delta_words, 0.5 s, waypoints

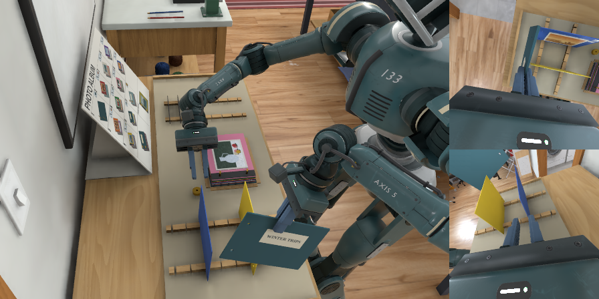R -24 762 689, 14 43 -89, -99 6 -13, 20. L 143 649 457, -35 92 -18, -16 14 98, 3. Base. Camera 884, 4 70 72, 100 -5 0

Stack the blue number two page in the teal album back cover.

R right 4 down 27 near 61 tipnear 1 ccw 2 tipleft 4 L right 0 close 3 B500500500
